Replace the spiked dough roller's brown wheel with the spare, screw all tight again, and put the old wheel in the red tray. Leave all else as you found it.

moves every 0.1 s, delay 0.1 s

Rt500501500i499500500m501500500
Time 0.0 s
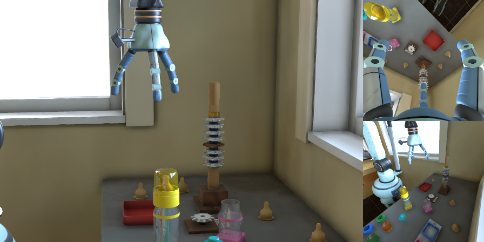C510 R482539567500600500474500597142t500418647i571541647m429541647e405461531

R502498502500503500500t500512500i490494500m510494500
R506494506500508500500
R514488513500517500500t500510499i491495499m509495499
R522482521500526500500t500507499i491495499m509495499
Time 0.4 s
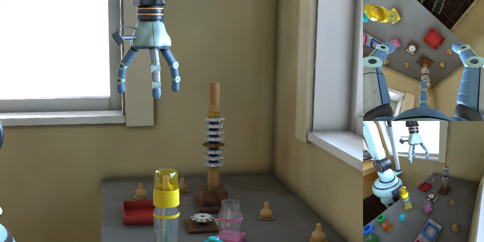C510 R483537569500600500483500599125t500429647i561535647m439535647e406461531

R528480528500535500500t500506500i490495500m510495500
R533481532500542500500t500505500i490494500m510494500
R535486534501546500500t500506500i489494500m511494500
R536494534501549500500t500507500i490494500m510494500
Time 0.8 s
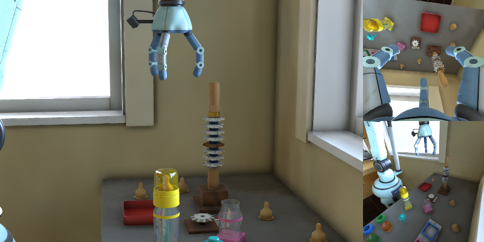C510 R496528582500600499538501593103t500437647i550529647m450529647e419464538

R536499534500549500500t500508500i490494500m510494500
R536500535500550500500t500509500i490494500m510494500
R534501533500547499500t500509500i490494500m510494500
R531501530500543499500t500509500i496497500m504497500
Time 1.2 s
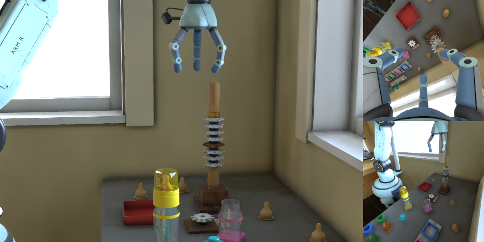C510 R511527597499600500590501543077t500448646i537522647m463522647e437473550

R525501524501535499500t500511500i496497500m504497500
R516501515501523499500t500512500i497498500m503498500
R508500508500513500500t500502500i495497499m505497499
Rt500504499i490495498m510495498
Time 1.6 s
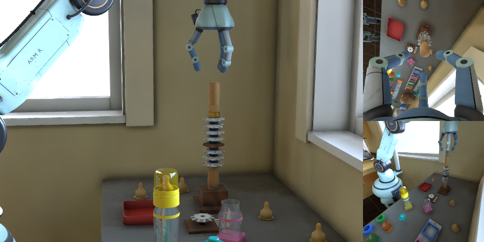C510 R521527606500600500600500499059t500461647i532518647m468518647e450485560

Rt500502500i498499500m502499500
Rt500508499i495497499m505497499
Rt500502500i504503501m496503501
hold
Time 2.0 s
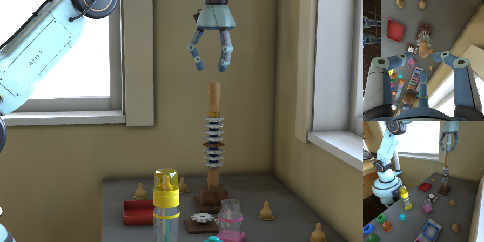C510 R521527606500600500600500497048t500465646i526515646m474515646e451486561

hold
hold
Ri501500500m499500500
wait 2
R500502501500510499500t500504500i496497500m504497500
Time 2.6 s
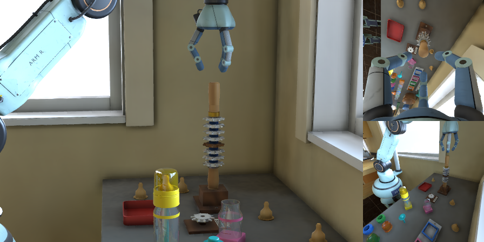C510 R521527606500600500600500497055t500464646i531518646m469518647e451486561

R499505501500522499500
R499508502500534500500i496498500m504498500
R499509502501544500500t500500501
R499511501500549500500t500504499i494497498m506497498
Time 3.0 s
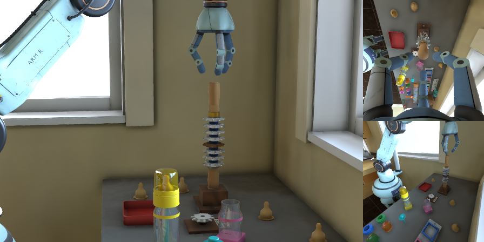C510 R521530607500600500591500459046t500468646i527515646m473515646e450485561

R499511500500550500500t500501500i498499500m502499500
R500512501500550500500t500506499i493496498m507496498
R500512500500549500500t500500501i502501501m498501501
R500513500500550500500
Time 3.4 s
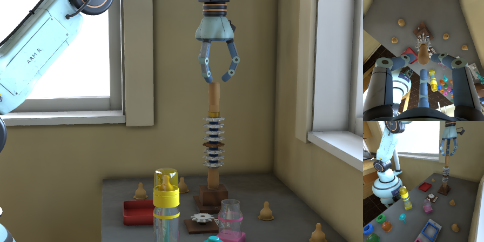C510 R521535607500600500539500408036t500472646i522513645m478513645e449484560

R500512500500550500500
R500512500500549500500
R500511500500547500500
R500509500500539500500
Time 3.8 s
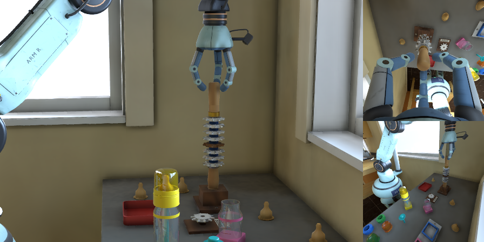C510 R521540607500600500466500406043t500470647i525515646m475515646e449484560

R500506500500528500500
R500503500500514500500
R500501500
hold
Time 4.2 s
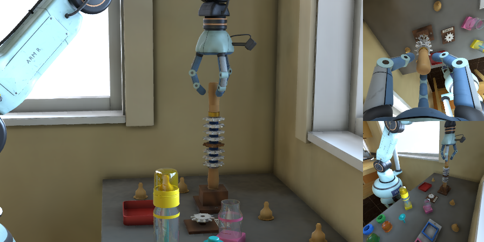C510 R521542607500600500436500423043t500470647i525515646m475515646e449484559

R500500500499500500500
hold
R500500500500500500500
hold
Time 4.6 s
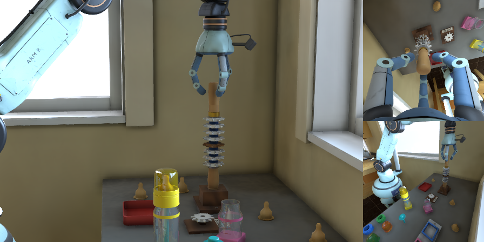C510 R521542607500600499436499423043t500470647i525515646m475515646e449484560

hold
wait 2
Rt500512500i490494500m510494500
Rt500508498i491495497m509495497
Rt500504500i497498500m503498500
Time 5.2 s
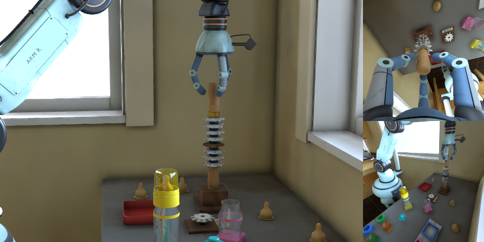C510 R521542607500600499436499423038t500473647i524514647m476514647e449484560

R500500500500499500500t500501500i498499500m501500500
Rt500514495i485491493m516491493
Rt500525487i471483481m529483481
Rt500530482i465480472m535480472
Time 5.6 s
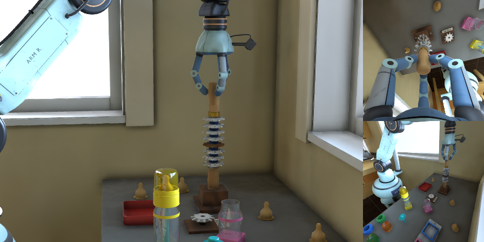C510 R521542607500600499436499423025t500479646i518510646m482511646e449484560

R500500500500499500500t500528482i467481473m534480473
Rt500528483i467481474m533480474
R500499500500498500500
R500499500501491500500i467480473m533480473
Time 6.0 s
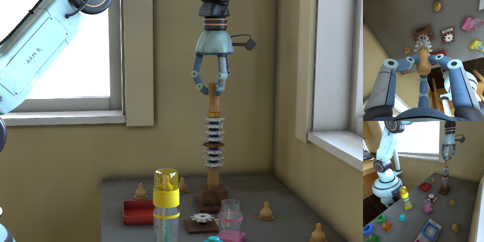C510 R521543607500600499437499422023t500481645i516510645m483510645e449484560

R500499500501483499500
R499499499500478499500
R499499500500476500500i470478474m535482472
R500499501500476500500i472477475m537484473
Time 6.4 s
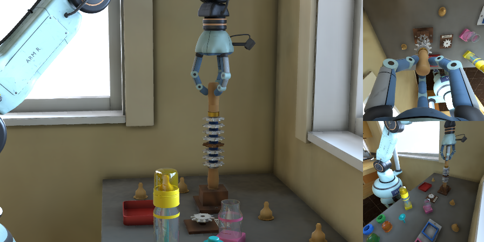C510 R521543607500600500459500409023t500481645i512513645m480507645e448483559

R500499500500476500500i475475476m539486472
R499499500500475500500m541488472
R499499500500475500500i477474477m542489472
R499499500500475500500
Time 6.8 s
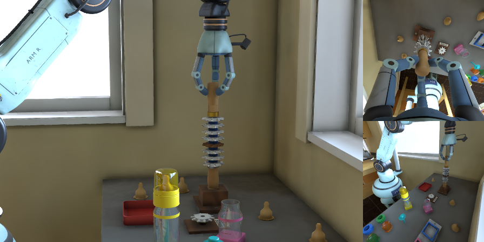C510 R521543607500600500494500400023t500481645i511513644m478505645e449484559

R499499500500477500500
R500500500500486500500
Rt499523488i475480481m530486480
R500500500500499500500t499519490i476485484m522487485
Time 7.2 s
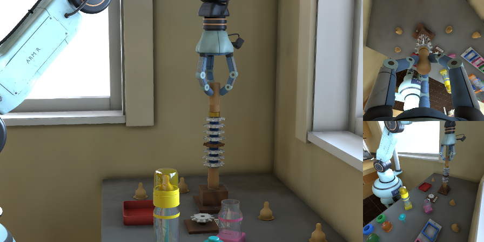C510 R521542607500600500520500402023t500481645i520507646m487513645e449484559

Rt499519490i473486483m520485486
R500500500500496500500t499517491i476489486m517486488
R500500500500476500500t500514493i479491489m513488491
R500500500500454500500t500512495i482493492m510490493
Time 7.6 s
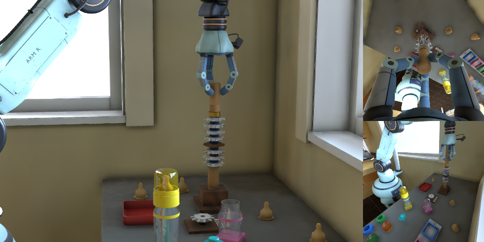C510 R521542607500600500527500404024t500480646i520507646m486512645e449483559

R500500500500444500500t500511495i484493492
R500500500500442500500i485491492
R500500500500442500500t500512495m514492492
R500500500500443500500
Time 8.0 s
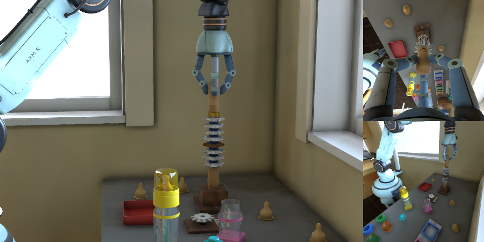C510 R521542607500600500589500455024t500480646i518509645m483511645e448483559

R500500500500443500500t500511495i487491493m513492493
R500500500500442500500i487492494
R500500500500441500500t500510496m512493494
R500500500500442500500i488492494m511493494
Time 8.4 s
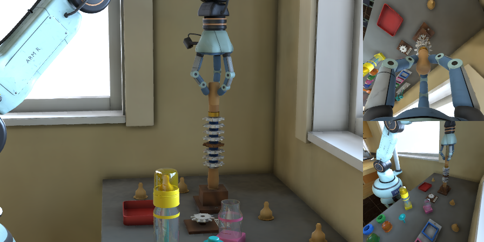C510 R521542607500600500592500539024t500480646i518509646m484511645e448483559

R500500500500442500500
R500500500500441500500
R500500500499442500500i488493494
R500500500499442500500
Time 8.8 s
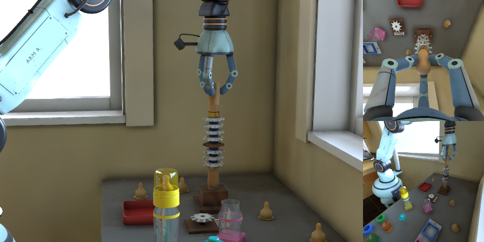C510 R521542607500600500530500595024t500479646i518509646m483511645e449484559

R500500500500441500500
R500500500500443500500
R500500500500442500500
R500500500500442500500
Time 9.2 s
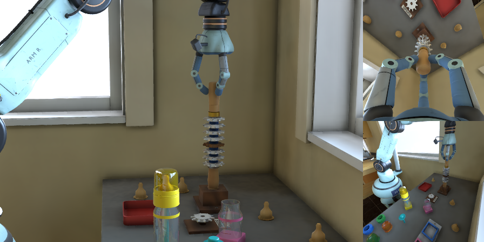C510 R521542607500600499446500584024t500479646i518510646m483510645e449484560

R500500500500442500500
R500500500500442500500
R500500500501442500500
R500500500501446500500
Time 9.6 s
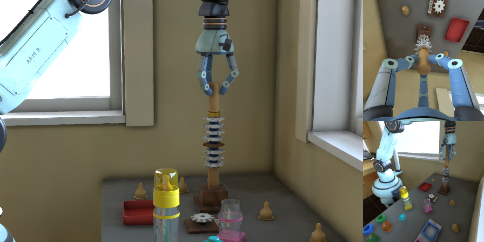C510 R521542607500600500401500513024t500479646i518510646m483510645e449484560

R500500500500466500500
R500500500500488500500
R500500500500498500500m511493495
hold
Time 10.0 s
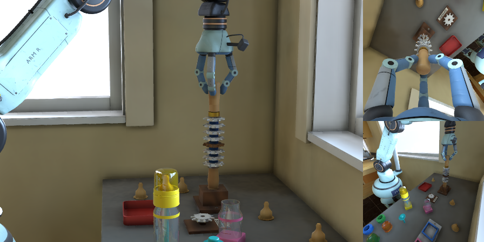C510 R521542607500600500404500472024t500479646i518510645m483510646e449484559

Rt500507497i491494496m508494496
Rt500502499i497498499m503498499
R500500500500504500500t500499500i501501500m499501500
R500500500500524500500t500497500i503502500m498502500
R500500500500546500500t500496500i504502500m497502500
R500500500500555500500
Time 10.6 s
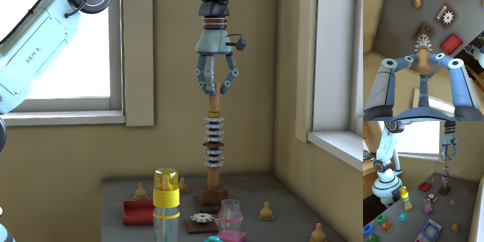C510 R521542607500600500401500487029t500477646i519511646m481512646e449484559

R500500500500556500500t500498500i502501500m497501500
R500500500500558500500t500498500i502501500m497501500
R500500500500559500500
R500500500500558500500i501501501
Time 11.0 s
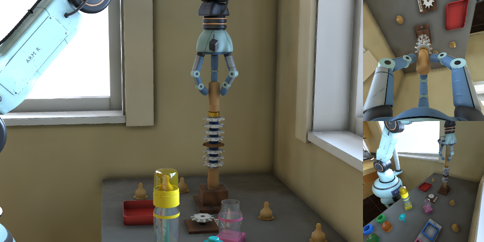C510 R521542607500600500425500566036t500474646i522512646m478513646e448483559

R500500500500558501500
R500500500500558501500
R501500500500558500500
R500500500499558500500
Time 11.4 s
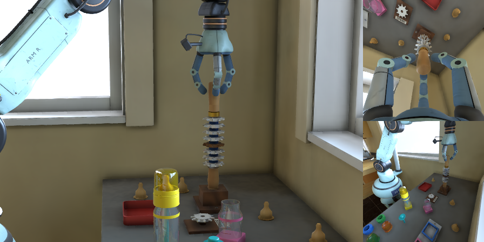C510 R521542607500600500501500600038t500473646i524513647m477514646e449484559

R500500500500559500500
R500500500500559500500
R500500500500558500500
R500500500500558500500
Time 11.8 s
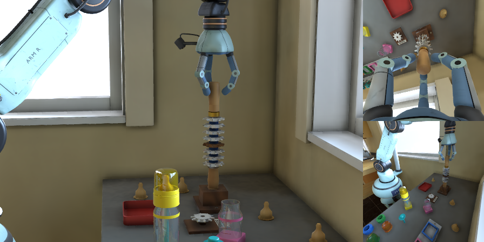C510 R521542607500600500577500564038t500473646i524513647m477514646e449484559

R500500500500558500500
R500500500500558500500
R500500500500557500500
R500500500500557500500
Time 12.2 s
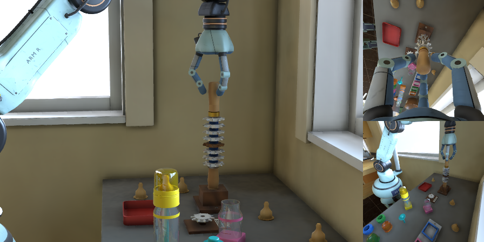C510 R521542607500600500598500481038t500473646i524513647m477514646e449484559

R500500500500557500500
R500500500500558500500
R500500500500557500500
R500500500500558500500
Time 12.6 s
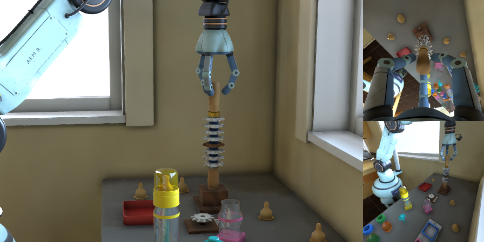C510 R521542607500600500550500413038t500473646i524513647m477514646e449484559

R500500500500558500500
R500500500500557500500
R500500500500554500500
R500500500500534500500
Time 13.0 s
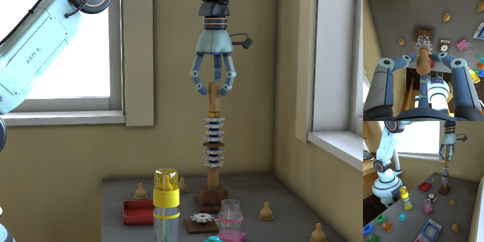C510 R521542607500600500466500406038t500473646i524513647m477514646e449484559

R500500500500512500500
hold
hold
Rt500504501i495497500m503498501
hold
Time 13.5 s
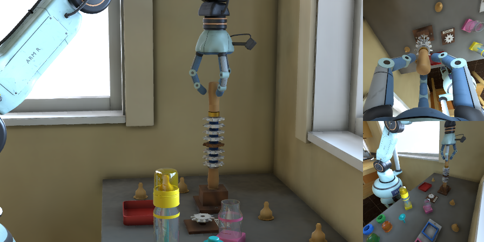C510 R521542607500600500439500420038t500473646i524513647m477514646e449484559

Rt500505500i495497500m504498500
Rt500506500i495497500m505497500
R500500500500499500500t500506500i495497500m505497500
R500500500500495500500t500501499i498499499m501499499
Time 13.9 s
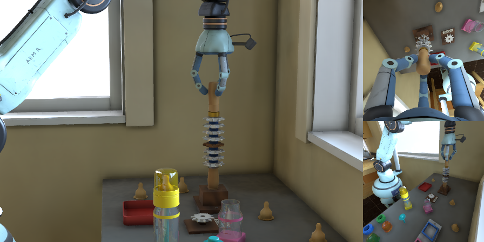C510 R521542607500600500440500420028t500478647i519510647m481512647e449484559

R500500500500476500500t500505497i493496496m506496496
R500500500500455500500t500509495i488493493m512493494
R500500500500446499500t500512495i486491492m515493493
R500500500500444499500i487491493
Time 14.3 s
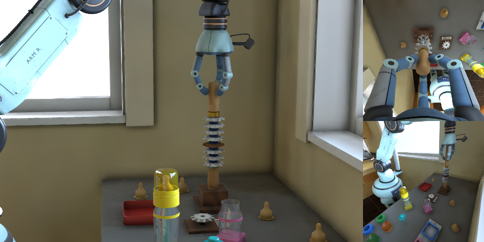C510 R521542607500600500472500404025t500479646i517510647m481510646e449484559

R499499500500443500500
R500499500500443500500
R500499500500442500500
R500499499500442500500
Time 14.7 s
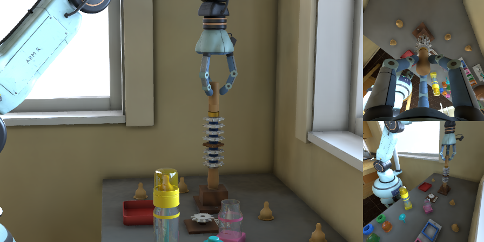C510 R521542607500600500554500416025t500480646i517510646m481510646e449483559

R500499500500442500500
R500499500500442500500
R500499500500442500500
R500499500500442500500
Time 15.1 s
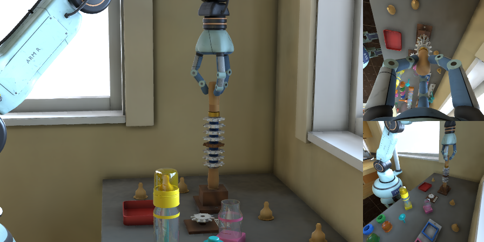C510 R521542607500600500599500486025t500480646i517510646m481510646e449484559

R500499500500442500500
R500499500500442500500
R500499500500443500500i488490493m515494493
R500499500500441500500
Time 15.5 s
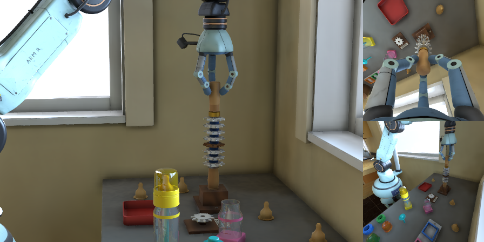C510 R521542607500600500575500567025t500480646i517510646m481510646e449484559

R500499500500443500500
R499499500500443500500
R499499500500441500500
R500499500500442500500
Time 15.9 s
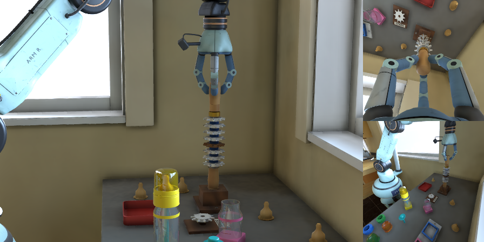C510 R521542607500600500496500600025t500480646i517510646m482511646e449484559

R500499500500442500500
R500499499500443500500
R500499500500443500500
R500499500500443500500
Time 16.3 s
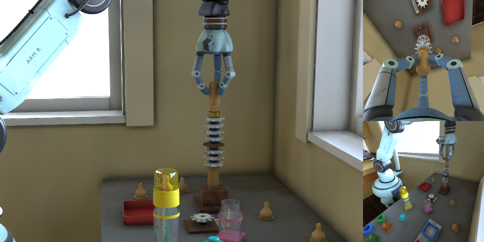C510 R521542607500600500421500562025t500480646i517510646m482511646e449484559

R500499500500443500500
R500499500500446500500
R499499500501466500500
hold
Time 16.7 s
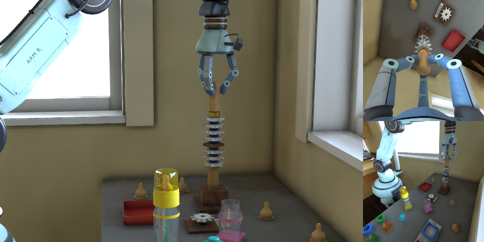C510 R521542607500600499402500482025t500480646i517510646m482511646e449484560

R500499499500498500500
hold
hold
hold
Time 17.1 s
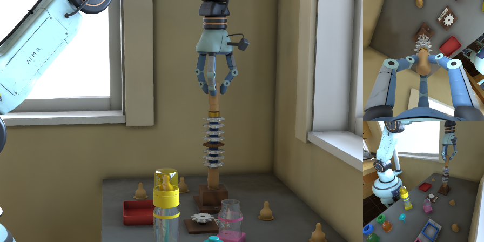C510 R521542607500600500404500472025t500480646i517510646m482511646e449484559

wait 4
Rt500505498i494495497m508497497
R499498500500504500500t500501500i499500500m501500500
R500499500500524500500t500498500i502501500m498501500
R500499500500546500500t500496500i503502500m496502500
R500500500500556500500t500494499i505503499m495502499
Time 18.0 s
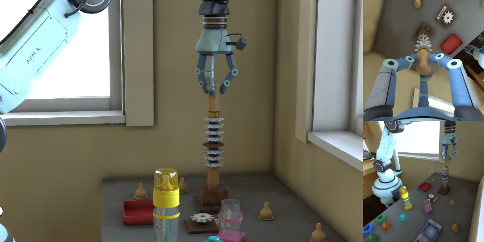C510 R521542607500600500401500486028t500479647i519510647m481512647e449484559

R500500500500557500500t500495500m496502500
R500500500499557500500i503502500m498501500
R500500500499558500500
R500500500500558500500
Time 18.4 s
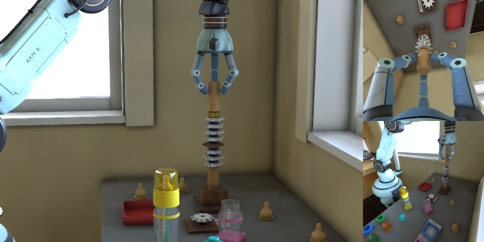C510 R521541607500600500425500566038t500473646i523513646m477514646e449484559

R500500500501558500500
R500500500500558500500
R500500500500558501500
R500500500500557500500
